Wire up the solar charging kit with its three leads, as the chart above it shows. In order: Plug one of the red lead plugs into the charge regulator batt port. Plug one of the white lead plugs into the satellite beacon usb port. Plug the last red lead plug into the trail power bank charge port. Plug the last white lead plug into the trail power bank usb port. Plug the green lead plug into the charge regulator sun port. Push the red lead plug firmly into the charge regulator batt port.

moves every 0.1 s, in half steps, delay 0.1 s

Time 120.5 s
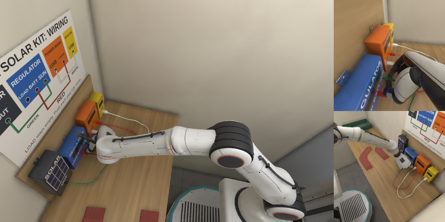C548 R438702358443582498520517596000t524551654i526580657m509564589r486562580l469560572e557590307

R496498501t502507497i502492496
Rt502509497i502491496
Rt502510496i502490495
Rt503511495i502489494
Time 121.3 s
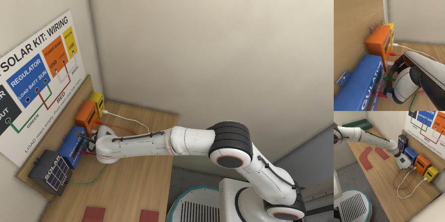C548 R437702358443582498520517596000t524552654i528580657m509564589r486561579l469560572e557591307

R496498498
R494498499500502500500m500500499
R492498498
R489498498500502500500
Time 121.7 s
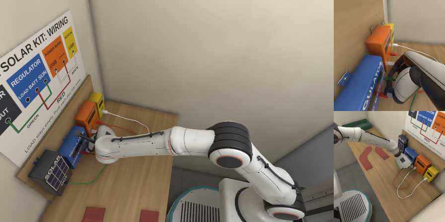C548 R437702358443582498521517596000t523552654i526580657m509564589r486561579l469560572e556591307

R487498499500504500500
R484498498
R484498498500502500500
R484498498500502500500
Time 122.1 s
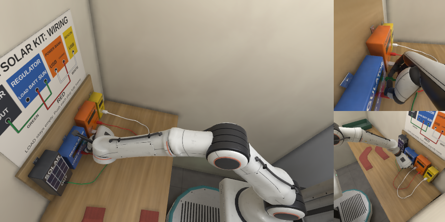C548 R436701358443582499524517596000t522552654i526580657m509564589r486561579l469560572e555592307

R487498499500502500500
hold
hold
R492498498t505518491i504480488
R494498499t504515494i503483491
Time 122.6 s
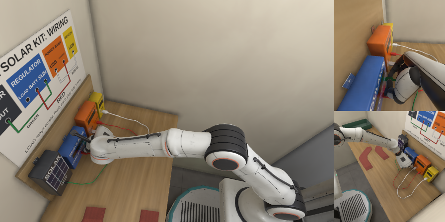C548 R435702358443582500526518595000t522552653i526580657m509564589r486561579l469560572e554593307

R499500498t504512495i503486492
R504500499t504510496i503488493
R506500498t503509496i502489494
R507500500t502508497i501490495
